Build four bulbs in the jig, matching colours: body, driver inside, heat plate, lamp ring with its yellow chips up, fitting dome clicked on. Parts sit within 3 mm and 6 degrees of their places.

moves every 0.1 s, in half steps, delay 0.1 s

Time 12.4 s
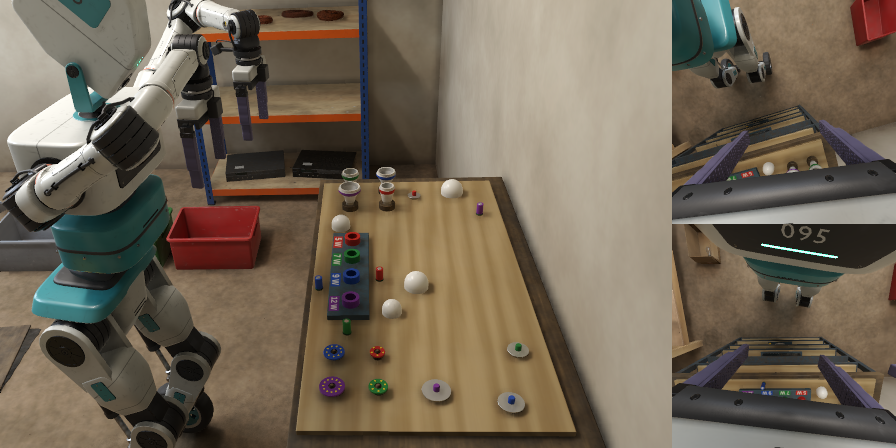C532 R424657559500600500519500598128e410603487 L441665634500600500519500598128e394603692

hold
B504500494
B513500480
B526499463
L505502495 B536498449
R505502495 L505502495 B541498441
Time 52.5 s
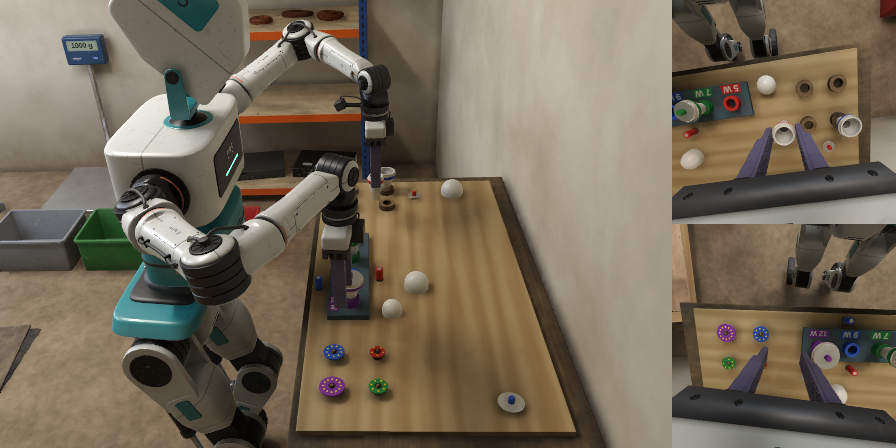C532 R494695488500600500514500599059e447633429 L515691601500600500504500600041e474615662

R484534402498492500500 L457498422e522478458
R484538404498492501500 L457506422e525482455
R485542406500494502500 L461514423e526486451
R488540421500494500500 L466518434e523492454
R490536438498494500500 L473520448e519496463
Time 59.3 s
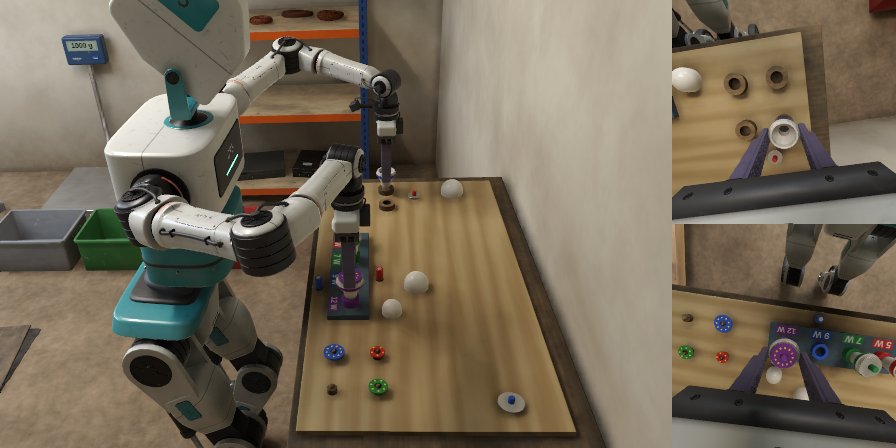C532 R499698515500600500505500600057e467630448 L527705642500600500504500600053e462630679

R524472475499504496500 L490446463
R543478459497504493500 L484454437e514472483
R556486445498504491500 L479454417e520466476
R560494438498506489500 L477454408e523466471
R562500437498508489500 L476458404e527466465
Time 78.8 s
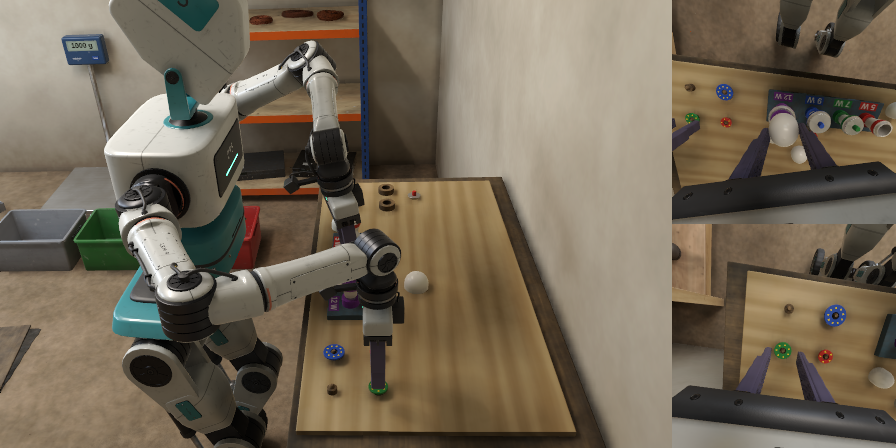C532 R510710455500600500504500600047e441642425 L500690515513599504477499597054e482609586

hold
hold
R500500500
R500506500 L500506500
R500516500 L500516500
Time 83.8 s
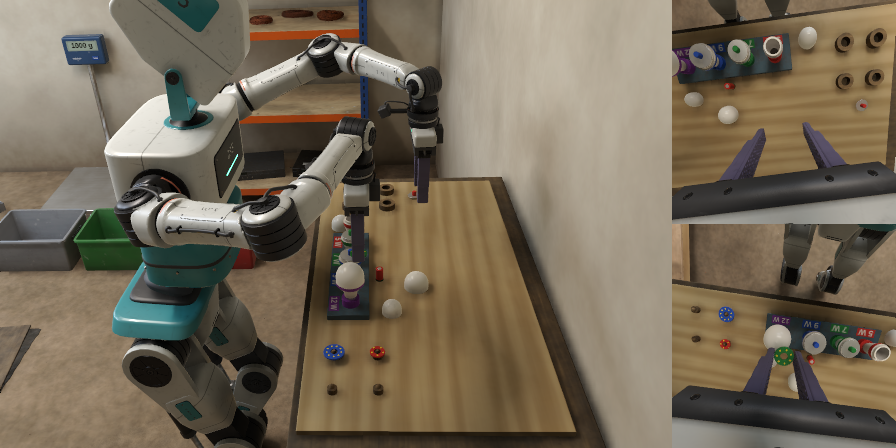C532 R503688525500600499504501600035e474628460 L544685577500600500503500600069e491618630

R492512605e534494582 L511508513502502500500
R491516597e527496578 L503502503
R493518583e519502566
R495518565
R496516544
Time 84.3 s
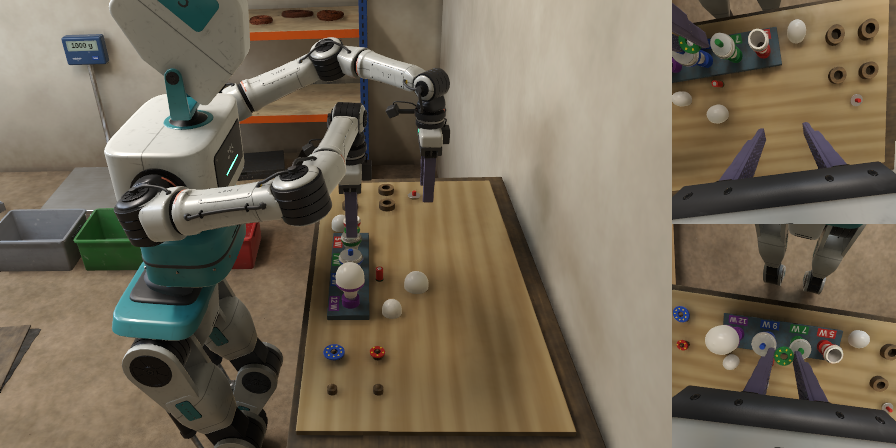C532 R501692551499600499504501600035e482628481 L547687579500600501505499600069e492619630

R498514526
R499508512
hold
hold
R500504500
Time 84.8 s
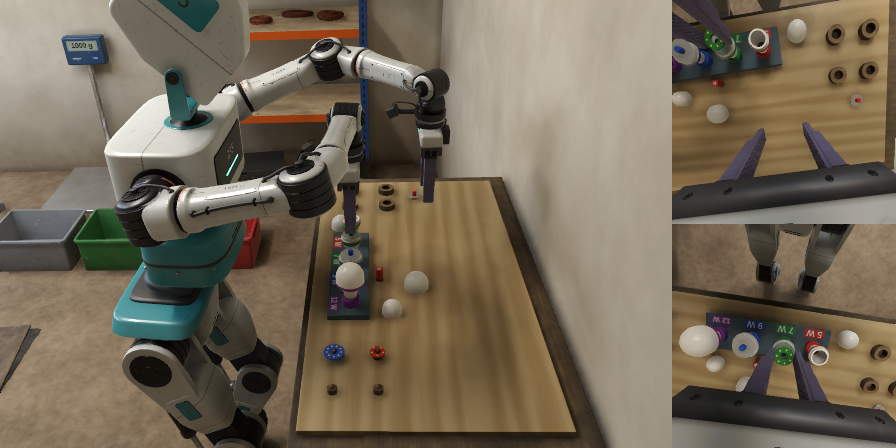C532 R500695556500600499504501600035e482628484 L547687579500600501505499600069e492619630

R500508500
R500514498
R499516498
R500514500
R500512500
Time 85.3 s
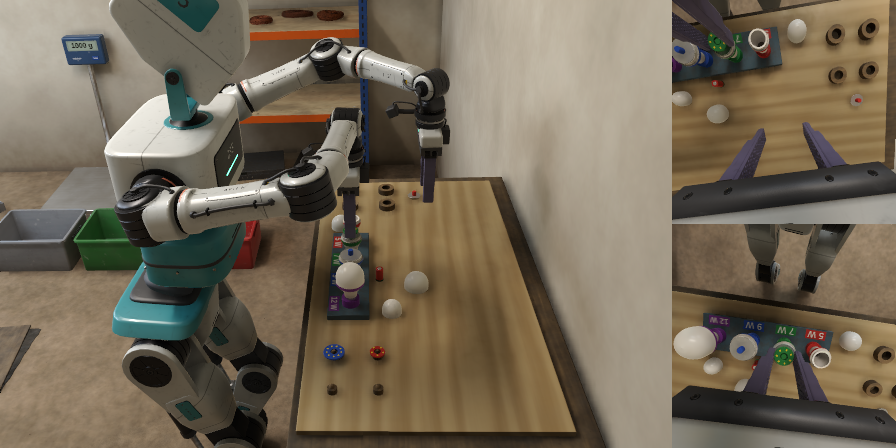C532 R500698556500600499504501600035e483630484 L547687579500600501505499600069e492619630

R500508500
hold
hold
R500500500500500500518 L500500500500500500461
hold
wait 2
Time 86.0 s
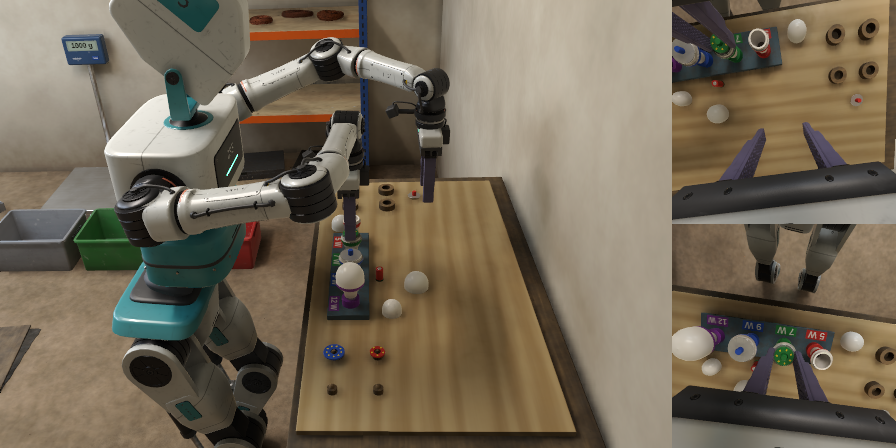C532 R500699556500600499504501600050e483631484 L547687579500600501505499600058e492619630

hold
hold
R500496500
R500478500
R499460496 L498500500
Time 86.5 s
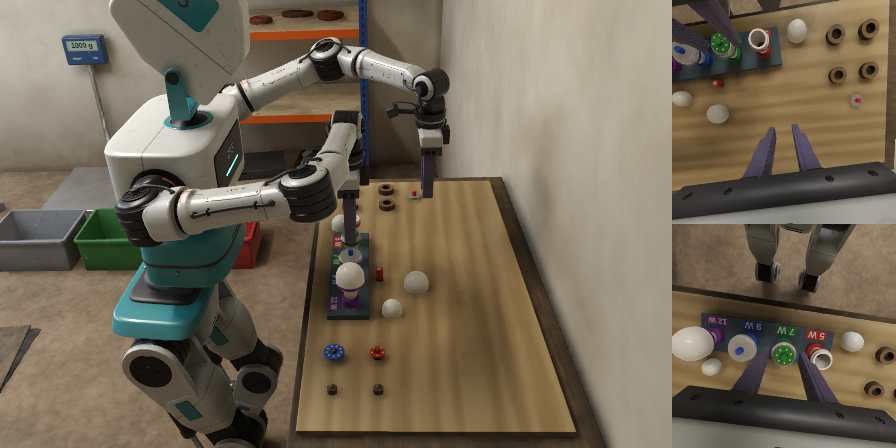C532 R500698556500600499504501600053e483630484 L547687579500600501505499600030e492619630

R496456472 L492494492
R493460445 L486488482
R491468418 L479492468
R488476403 L470500460
R486484394 L464508452
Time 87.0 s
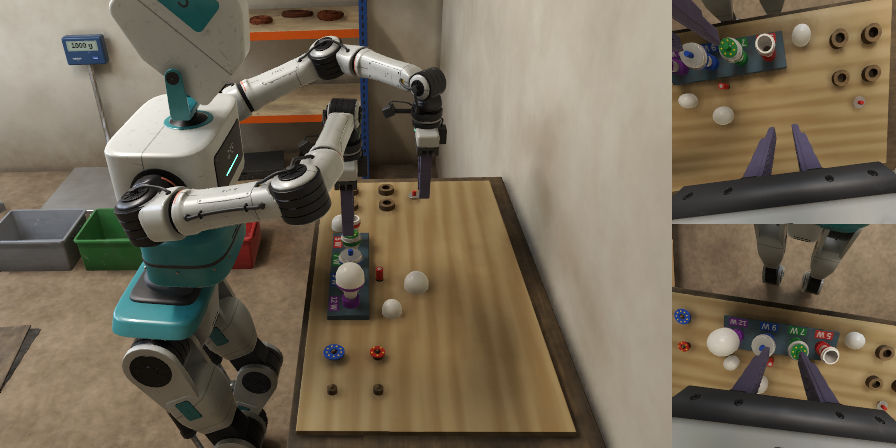C532 R499688543500600500504500600053e477626468 L543685574500600501505499600030e491618628

R484490393e453498405 L459514447
R485498392500500500500 L457520447e501494480
R487504392 L459524447498500500500e501494480
R486512394 L459528447
R486518394 L459530449
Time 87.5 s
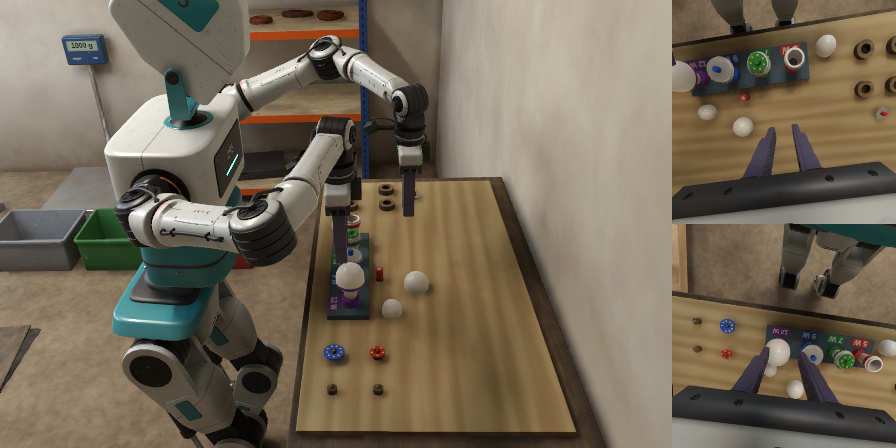C532 R495687513501600501504499600053e462629442 L532690560500600500505500600030e492617622

R488526396 L461532450
R487534400 L463532450
R487548407 L463536450
R489562417 L464538454
R492566438 L470536462
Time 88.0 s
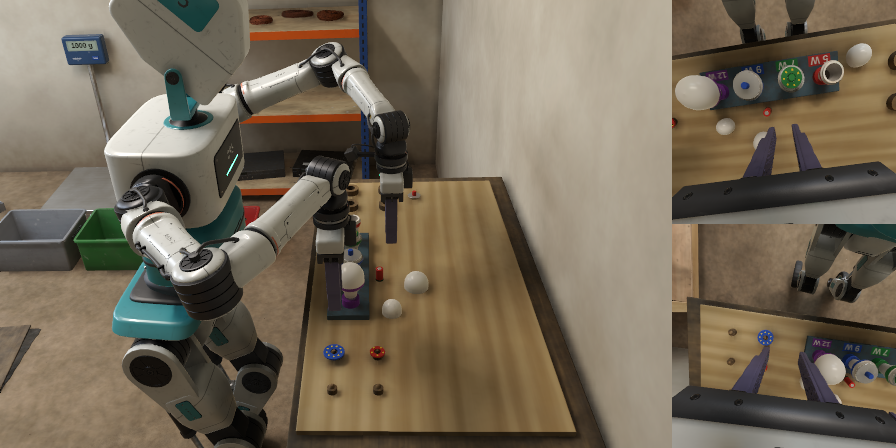C532 R491697486500600500504500600053e442639426 L521700546500600500505500600030e493620614

R495560462 L476530470
R498548481e485512492 L484524480
R499536494e493502496 L491518488
R500520500500500500500e500504500 L495510495
Re502506500
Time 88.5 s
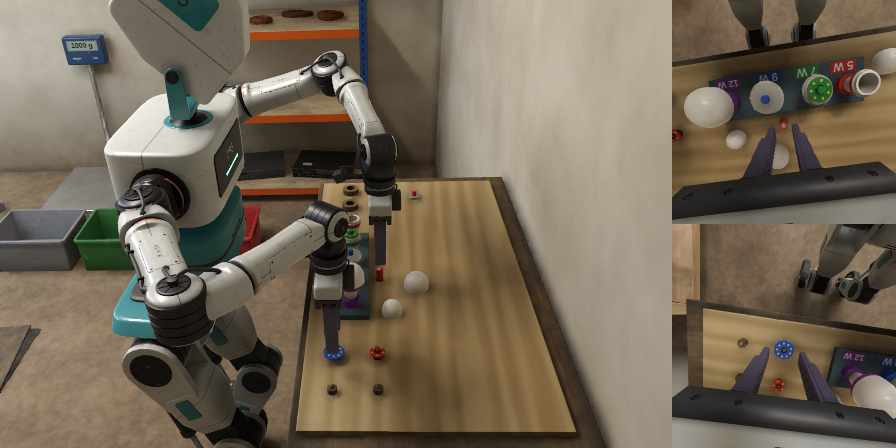C532 R490711478500600500504500600053e438642424 L516707540500600500505500600030e494622609

hold
hold
R500512500 L500514500
R498522500 L502524500
R498528500 L500528500
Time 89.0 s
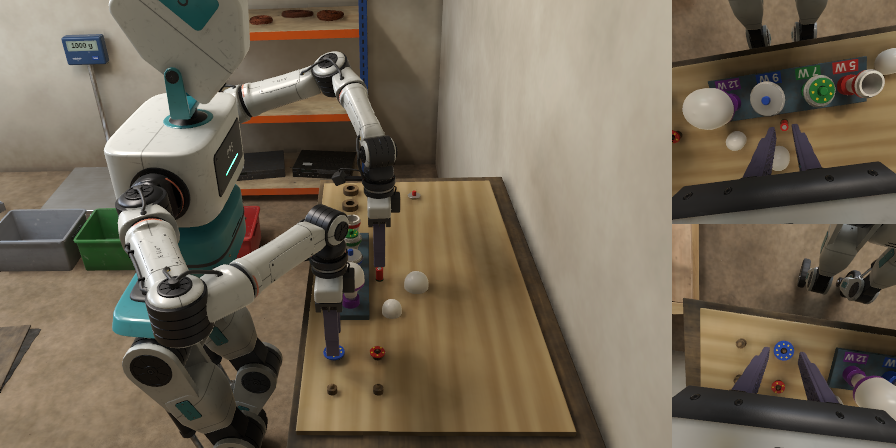C532 R490712478500600500504500600053e438643424 L516709540500600500505500600030e494623609

R500526500 L500526500
R500520500 L500520500500498500500
R502512500 L500514500
R500506500
hold
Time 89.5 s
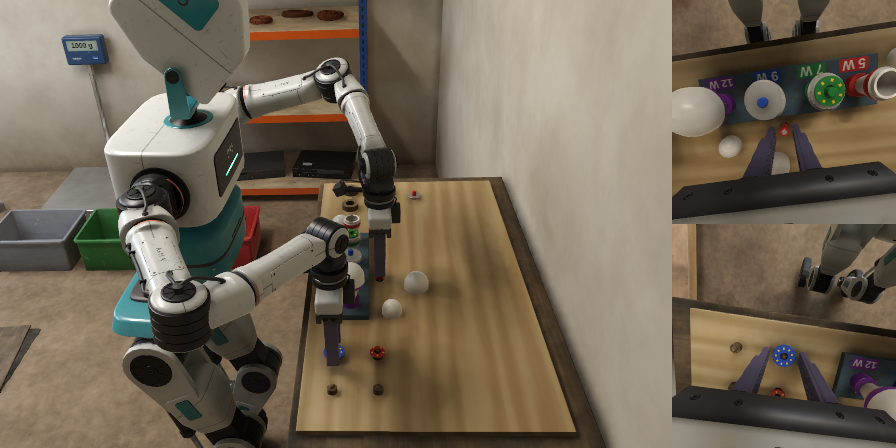C532 R490718478500600500504500600053e438645424 L516714540500600500504500600030e495626609

hold
hold
L502500500500500500483
hold
hold
hold
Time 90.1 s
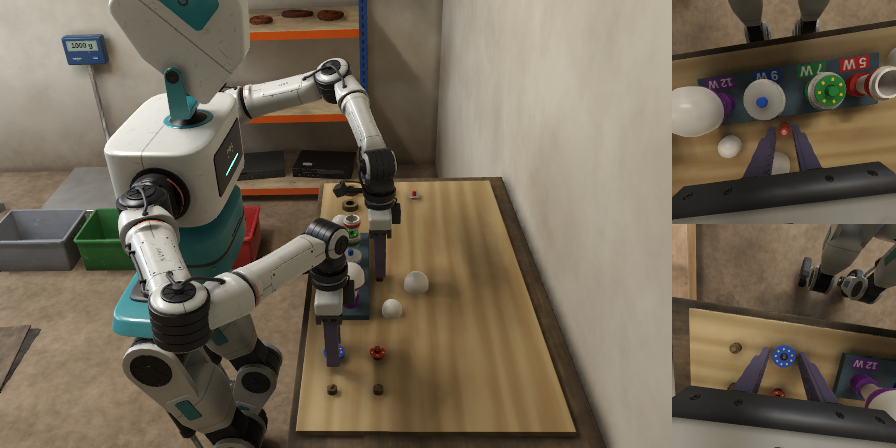C532 R490718478500600500504500600053e438645424 L516714540500600500504500600024e495626609

hold
hold
L500488500500500500496
L500468500
L497450503e490470508
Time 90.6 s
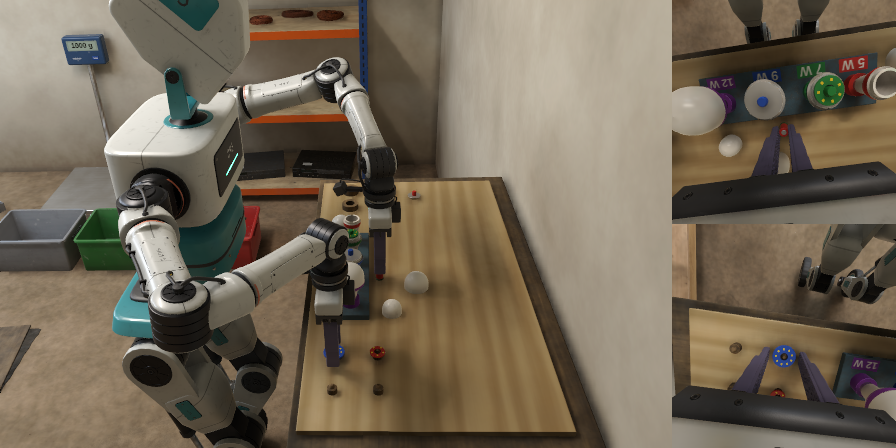C532 R490718478500600500504500600053e438645424 L516711540500600500504500600016e495624609

Re502496500 L494440509e489466514
L490434524e487462530
L484430543e484458550
L475436562e482460568
L468446573e478466577
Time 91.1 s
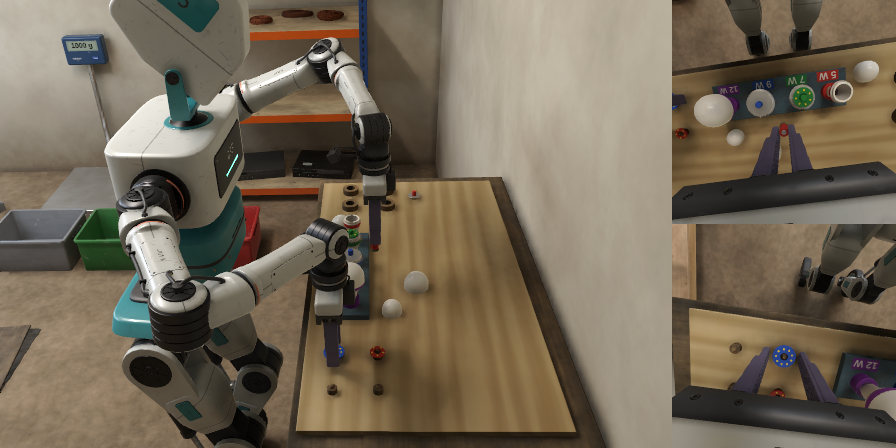C532 R490718478500600500504500600053e438644424 L512693549501600500504500600016e490613620

L465462580e474474582
L463476586e473484588
L466492582e472494582
L471506569e476502566
L480516551
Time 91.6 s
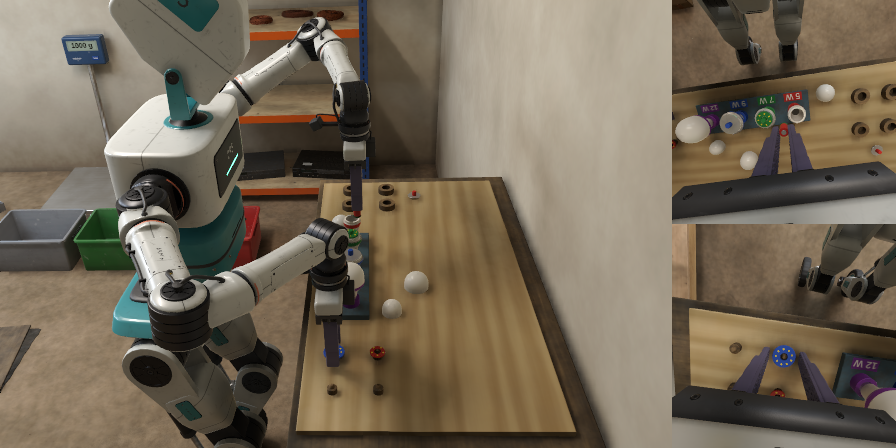C532 R489718478500600500504500600053e438645424 L503688570500600499504501600016e483610643

L488518532
L492516517
hold
hold
hold
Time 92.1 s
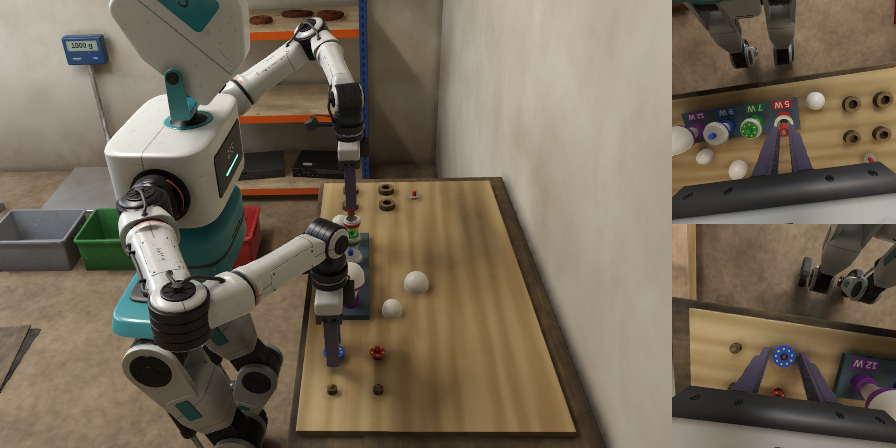C532 R490718478500600500504500600053e438645424 L501691575500600500504500600016e482611647

L502512500
L502522500
L500530498
L500534498
L500530500
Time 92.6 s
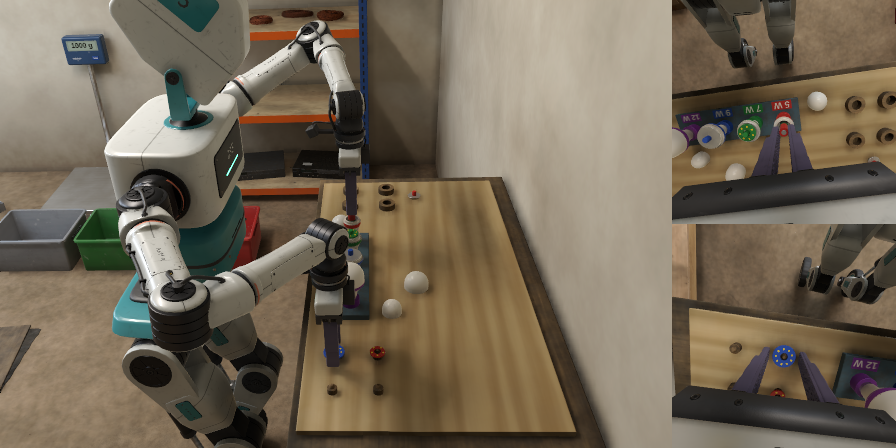C532 R490718478500600500504500600053e438645424 L502697575500600500504500600016e484614646

L500520500
L500510500
hold
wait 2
R500500500500500500485 L500500500500500500510
hold
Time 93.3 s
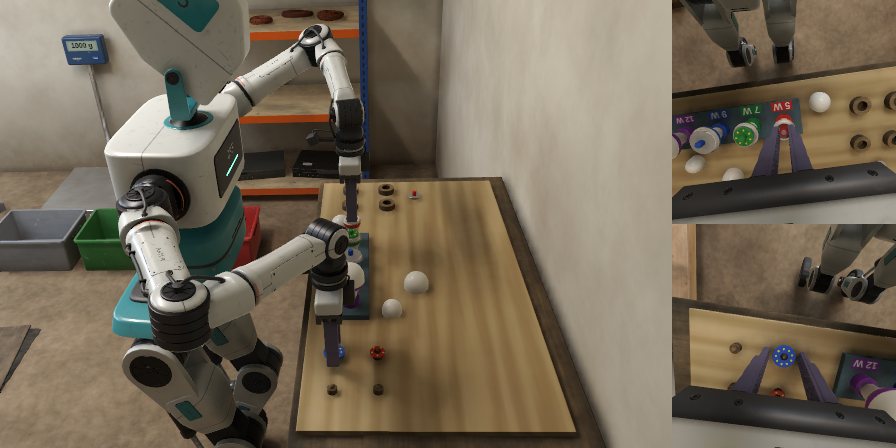C532 R490718478500600500504500600053e438645424 L501700575500600500504500600016e484615646

hold
hold
hold
hold
R500484500500500500496 L500492500
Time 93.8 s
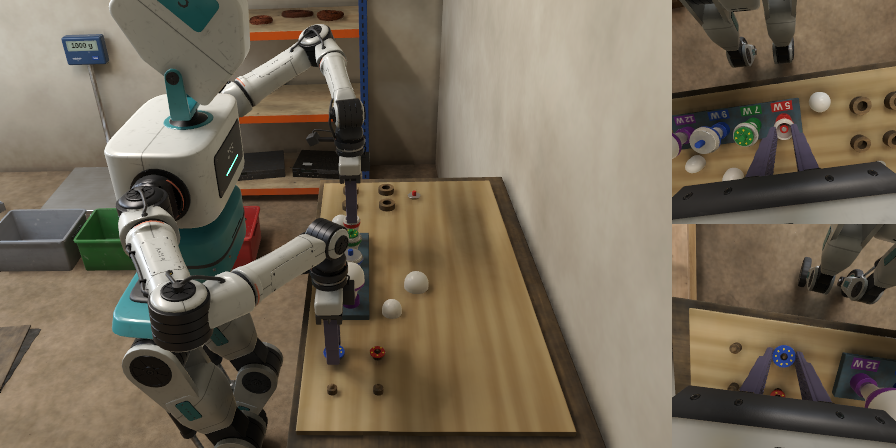C532 R490718478500600500504500600041e438645424 L501700575500600500504500600026e484615646

R500454500 L500478500
R501434504 L509470512e487486511
R503432515 L525470533e483494527
R506434534 L542478555e480504541
R509436556 L557490573e478514548
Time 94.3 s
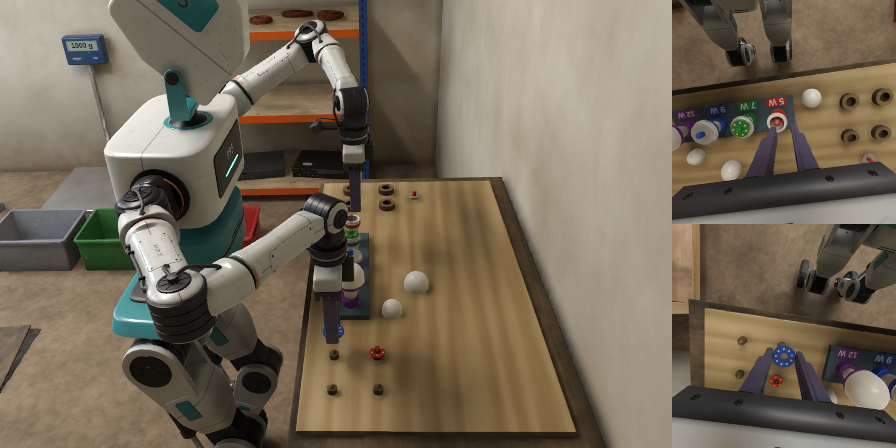C532 R490702482500600500504500600041e441639425 L507693581500600500504500600026e481614651

R514442573 L562502585e480522549
R515450584 L562512585e482524543
R516460588 L563518583e486524534
R516468590 L563522583e489526528
R515476594 L563526583e493524523
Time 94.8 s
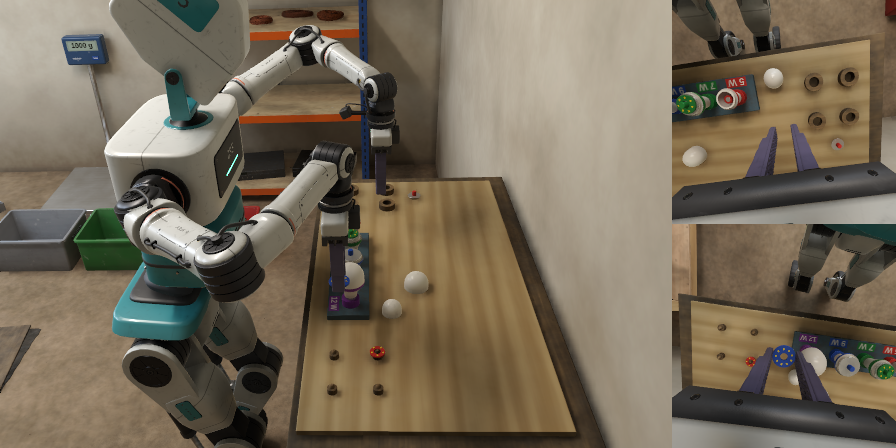C532 R494689504500600499504501600041e459631439 L524696604499600500504500600026e477621662

R516482596 L561530582500502498500e496524518
R516492596 L561534580e499524512
R516502596 L562538578
R517514586 L553538570
R513528567 L544534558
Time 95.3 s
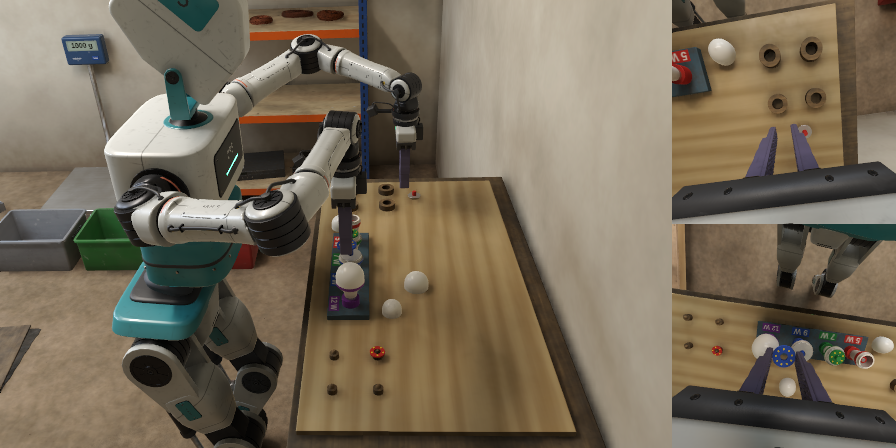C532 R499688530500600499504501600041e474627460 L540706626500600499505501600026e477628665

R506534543 L533528543
R503532521 L524524528
R503522507 L515516516
R501510502
hold
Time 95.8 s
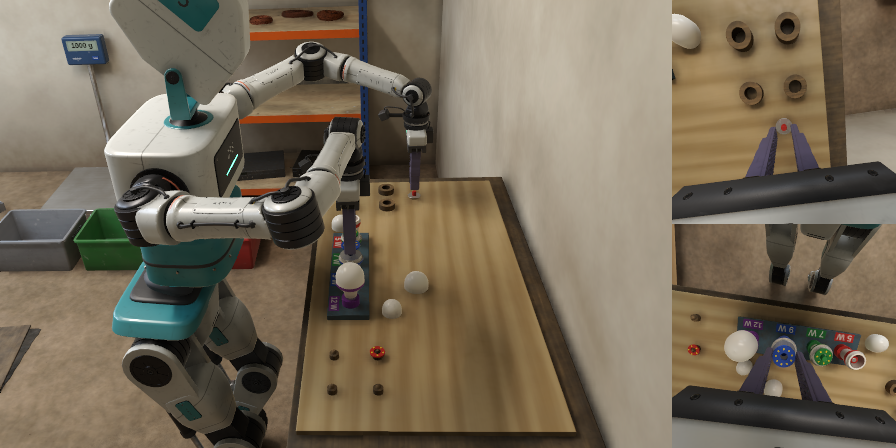C532 R500695537500600500504500600041e477631465 L546711633500600500505500600026e478631664

hold
hold
R499504498 L500510500
R499510498 L498522500
R500514498 L498526500
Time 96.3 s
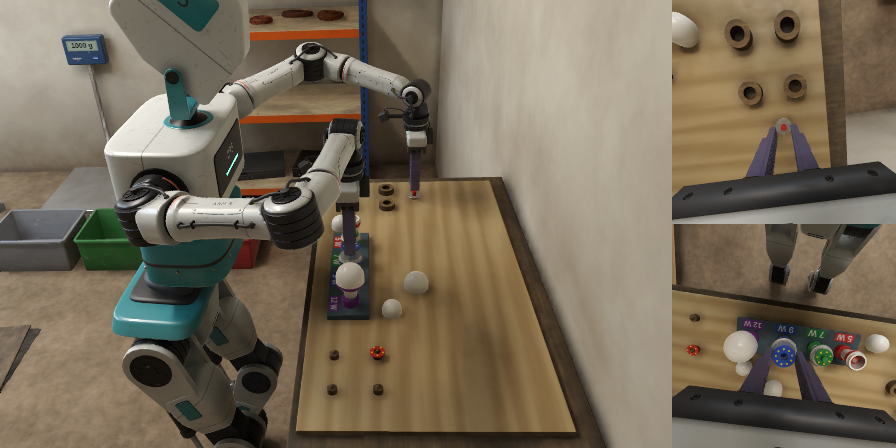C532 R500696536500600500504500600041e477631465 L545713633500600500505500600026e478632665

R500516500e500500500 L500526498
R500516500 L500520500
R500514500 L500512500
hold
hold
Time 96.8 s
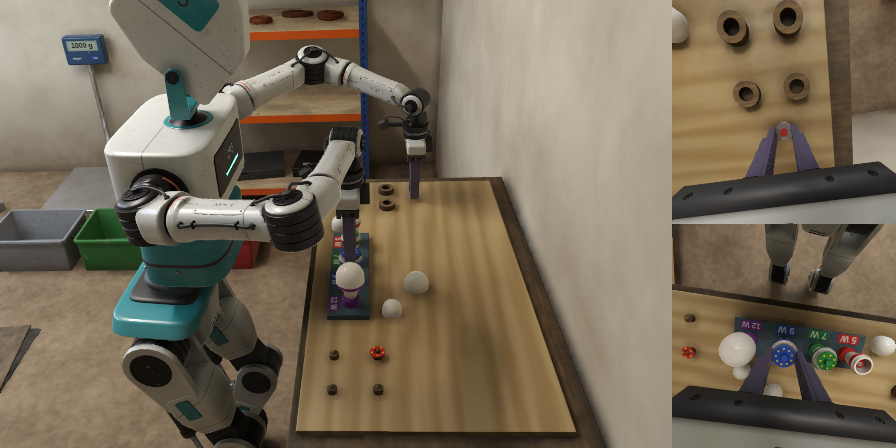C532 R500699536500600500504500600041e477632465 L545718633500600500505500600026e479634664

hold
R500500500500500500525 L500500500500500500483
hold
hold
hold
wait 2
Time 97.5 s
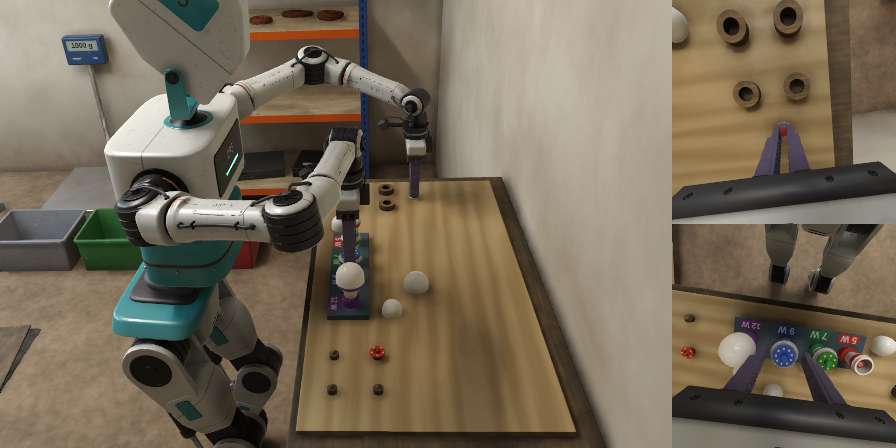C532 R500699536500600500504500600066e477632465 L545718633500600500505500600011e479634664

R500492500 L500492500
R500480500 L500478500500500500497
R506470499 L492464490
R516468500 L478456470
R531476497 L463454450e489468502
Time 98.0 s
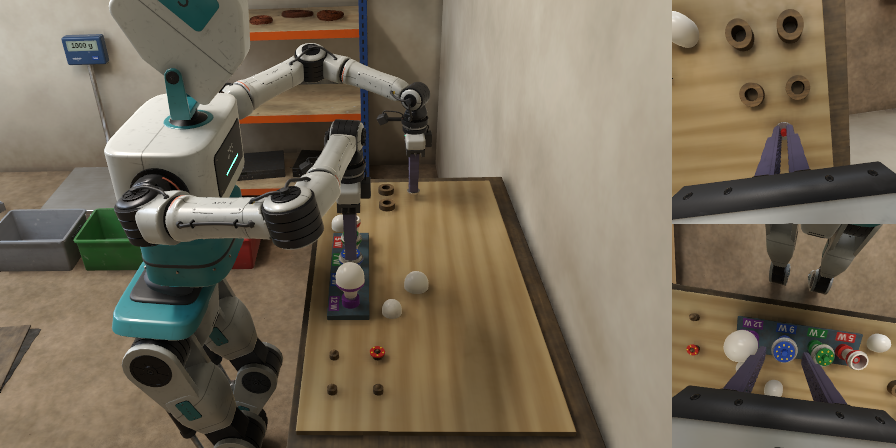C532 R501694536500600500504500600066e477630465 L543711630501600500505500600011e478631665

R547486495 L450452435
R555496494 L444454425500500502500
R559506495 L442460423
R559516493 L439464420
R557522493 L437466419
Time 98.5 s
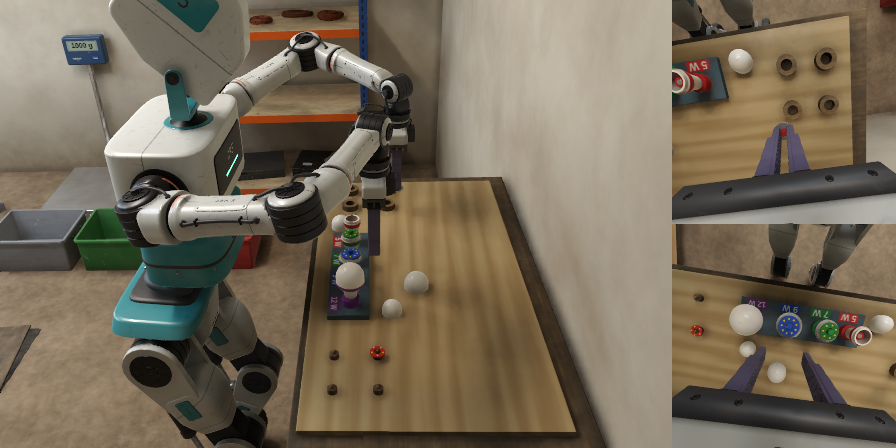C532 R516693535499600500504500600066e479631470 L528699610501600500505500600011e476623664

R553524494 L437470417e508470475
R553526494 L437474417e512466468
R551530494 L437480417e515472464
R548534495 L438484415e516474461
R544534496 L442490423
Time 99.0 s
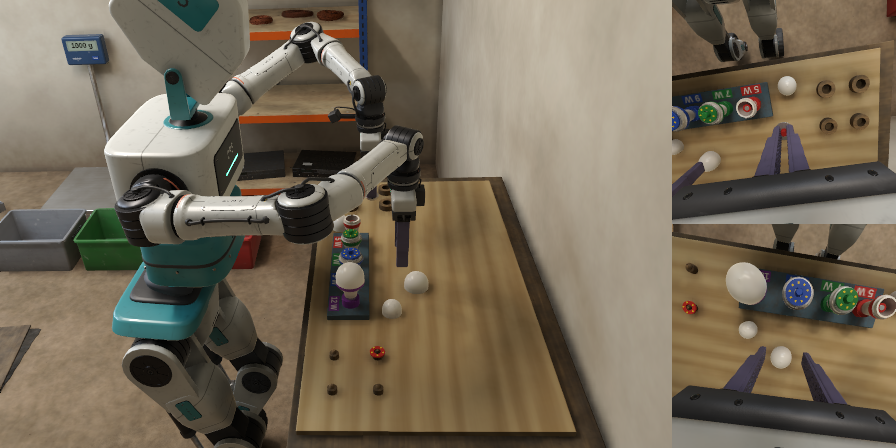C532 R530701533499600500504500600066e482636476 L511693587500600500504500600011e479615655

R533530498 L450498435
R523524497 L463508450
R515520499 L475514465
R508514500 L486512480
L494506492
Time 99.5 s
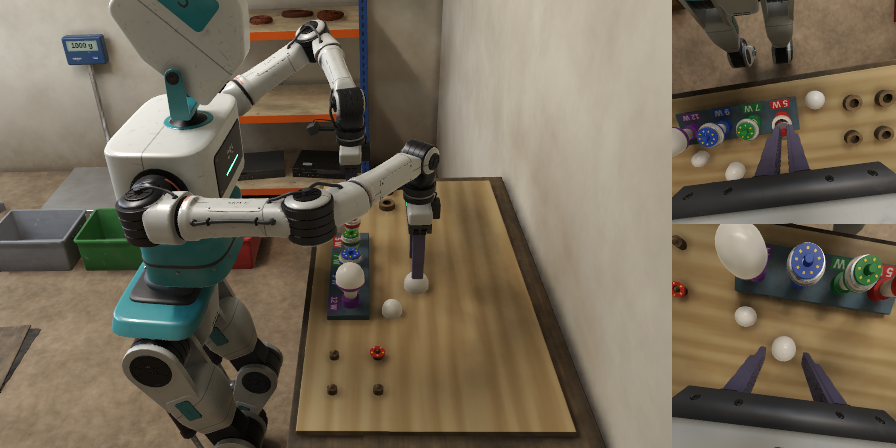C532 R536708532500600500504500600066e483640479 L502694575500600500504500600011e483613647

hold
hold
hold
R500516498 L502504500
R500532498 L502510500
R500540500 L500516500
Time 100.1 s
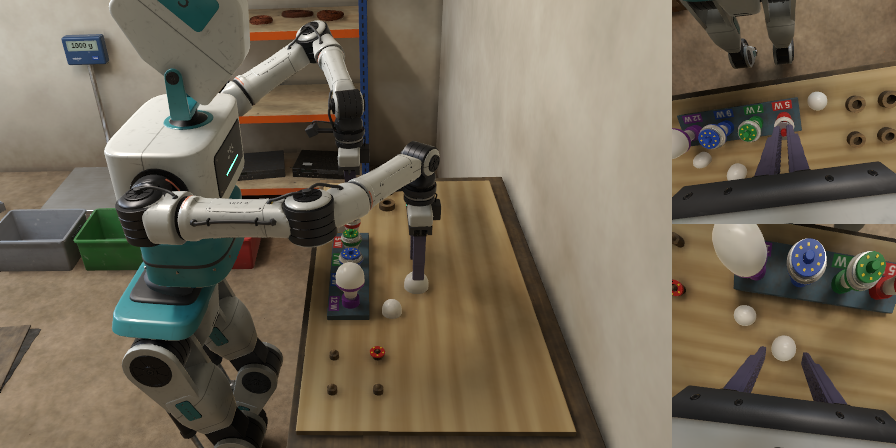C532 R536710532500600500504500600066e483641479 L501695575500600500505500600011e483614647

R500536500 L500516500
R500526500 L500514500
R500518500 L500510500
R500510500
L500502500
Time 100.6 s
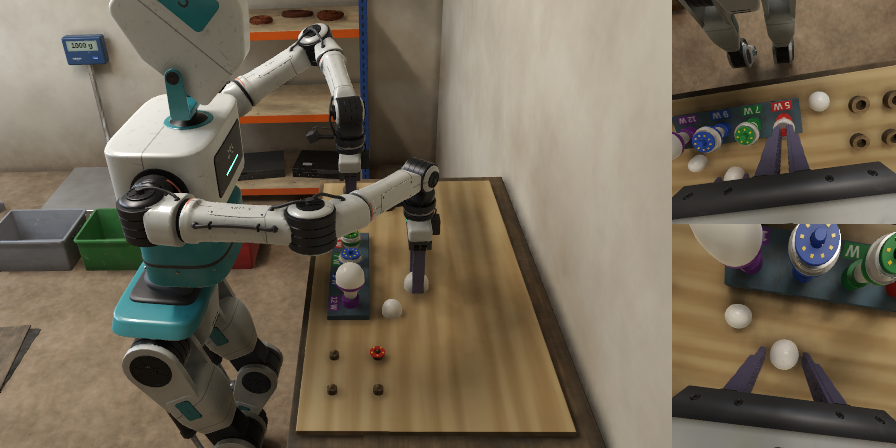C532 R536718532500600500504500600066e483645479 L501699575500600500505500600011e484615646

hold
hold
R500500500500500500475 L500500502500500500540
L500500502500500500540
L500500500500500500540
L500500500500500500540
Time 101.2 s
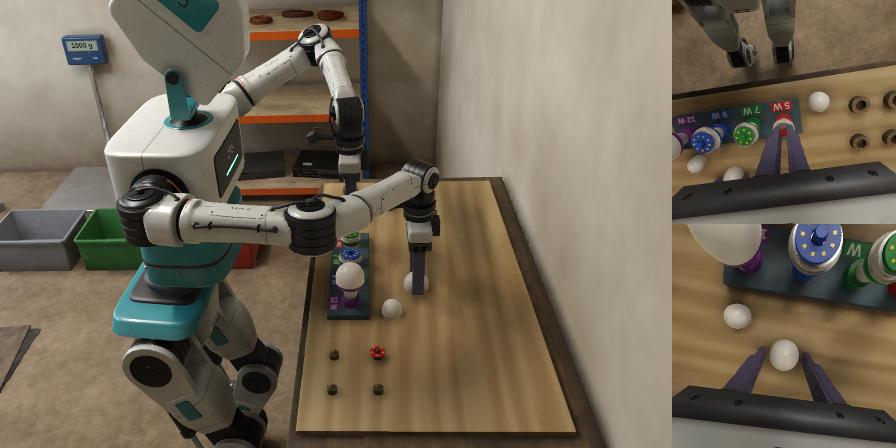C532 R536718532500600500504500600064e483645479 L501699575500600500505500600011e484615647

L500500500500500500540
L500500500500500500524
hold
hold
R500496500 L500496500
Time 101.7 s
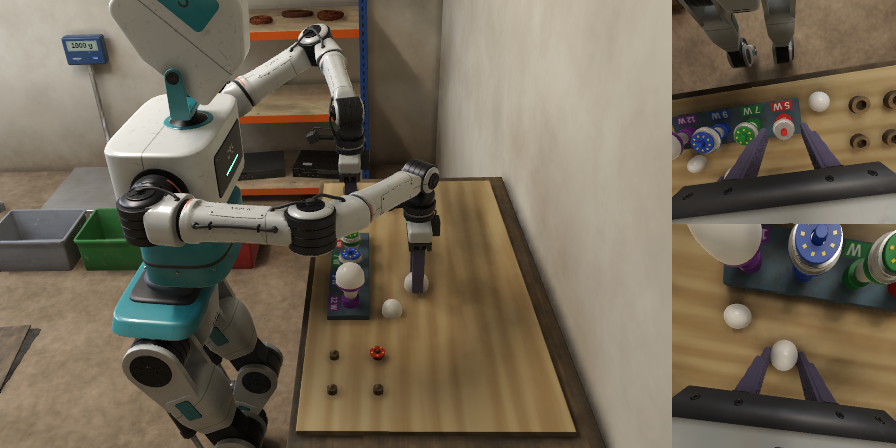C532 R536718532500600500504500600048e483645479 L501699575500600500505500600061e484615647

R500484500500500500490 L500486500
R498470501 L500474502500502500500e491484502
R485458501 L495468511500510500500
R470448503 L493470523500520500500
R455440506 L488486540500528500500
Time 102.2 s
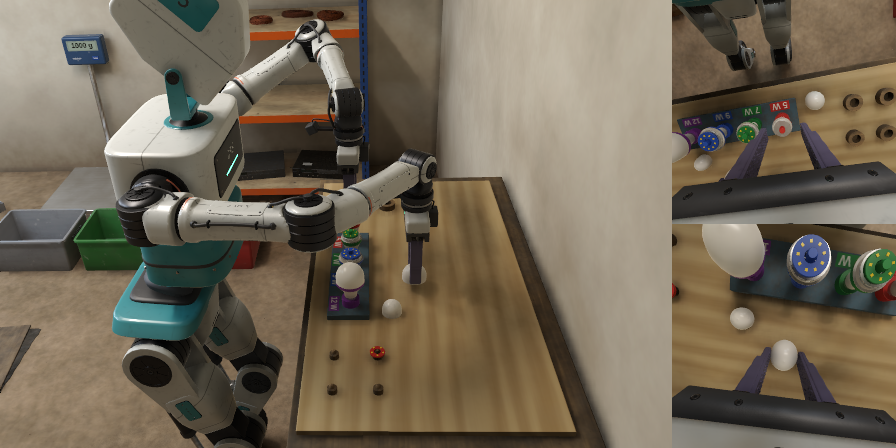C532 R533709533501600500504500600048e483640477 L501692577500600499512501599061e481613650

R441438507 L483506554500532500500
R433440507 L481524555500532500500
R426444507e486462474 L482534551502534500500
R422452508 L485542548502534500500
R422458508 L485546544500532500500e479524536
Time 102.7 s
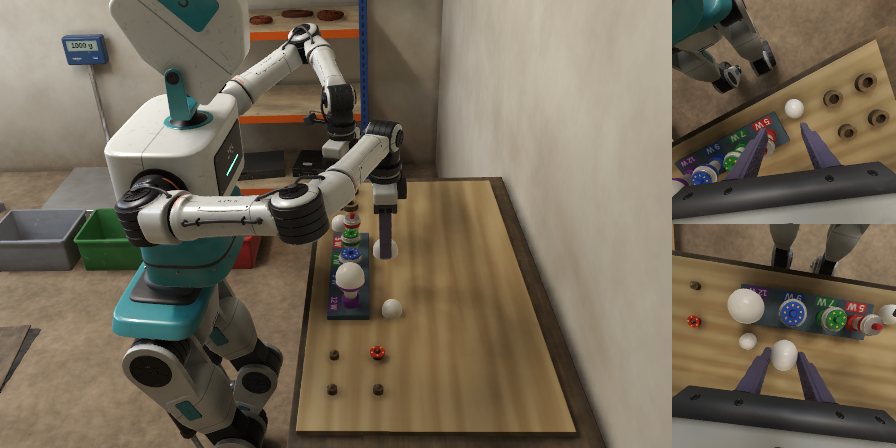C532 R514693535501600500504500600048e479630469 L496699592500600500543500590061e475620663

R428472508 L490542535500528500500e483518527
R439488506 L492536525502524499500e491520519
R458504504 L494528515502518499500e497518512
R474512504 L498520510500512500500e497508505
R487512501 L499510504e500506500
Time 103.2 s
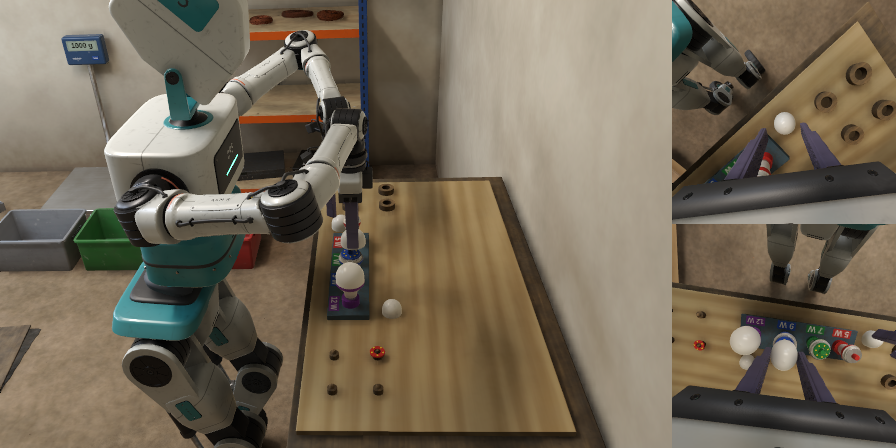C532 R500690536500600500504500600048e477628465 L494708598500600500560500580061e473624668

Le500502502
hold
hold
R500512500 L502516500
R500522500 L502530499
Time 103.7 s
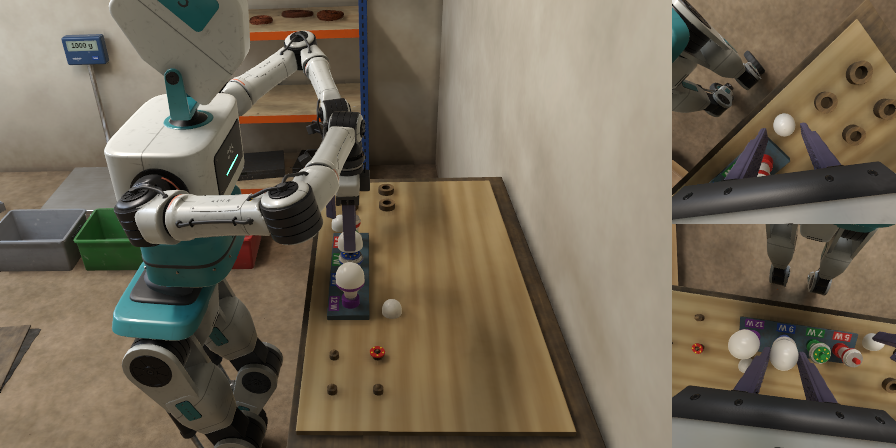C532 R500692536500600500504500600051e477629465 L494710598500600500561500580061e473625668

R502528500 L502536499
R500530500 L502534500
R500530500 L500526500
R500528500 L500516500
R500530500 L500508500
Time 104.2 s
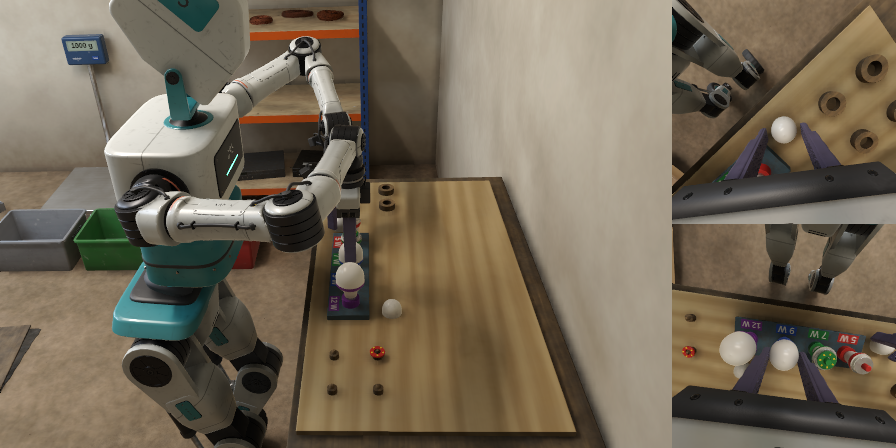C532 R500699536500600500504500600052e477632465 L494717598500600500561500580061e475628667

R500542500 L500504500
R498542500
hold
R499530498499500504500
R499520498
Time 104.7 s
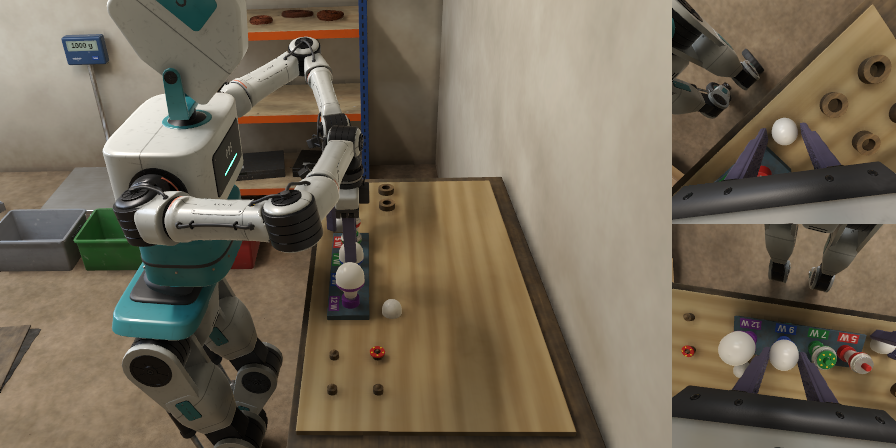C532 R500699537502600500505500600052e478632465 L494718598500600500560500580061e475629667

R499512498
R497506497
hold
hold
R500500500500500500500
hold
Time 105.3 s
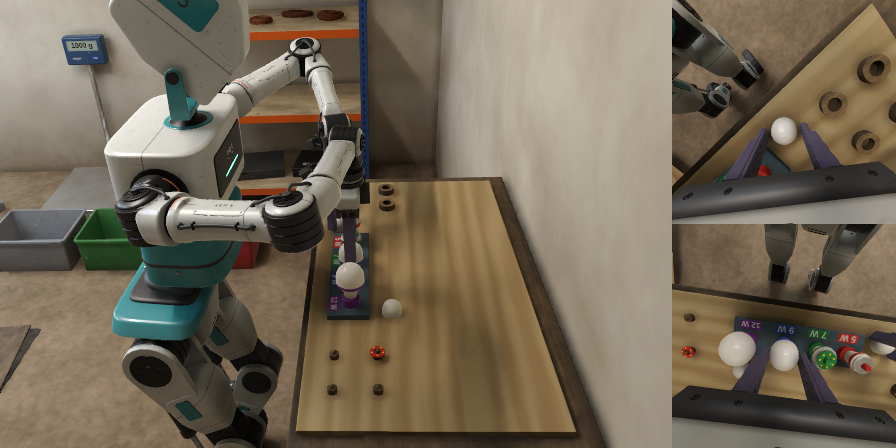C532 R500699537501600500505500600052e477632465 L494718598500600500560500580061e475629667

hold
hold
R500500500500500500511 L500500500500500500474
hold
hold
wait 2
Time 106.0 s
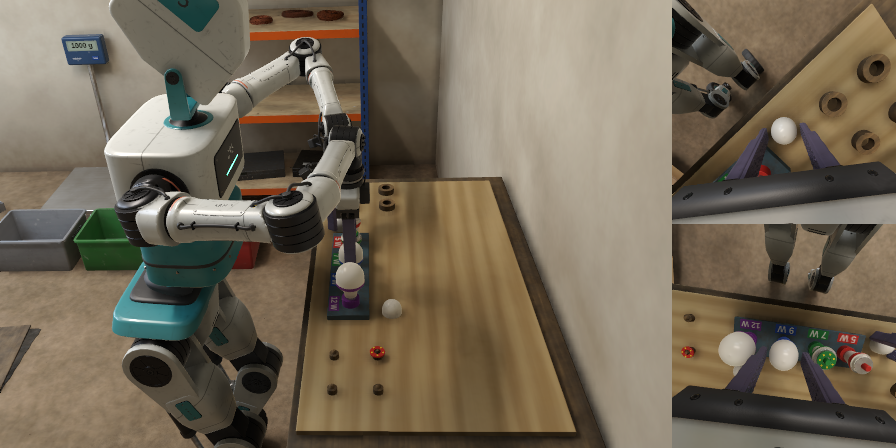C532 R500699537501600500505500600063e477632465 L494718598500600500560500580046e475629667

hold
hold
R500484498 L500490500
R501464496500500502500 L500474500
R503454480 L500460498
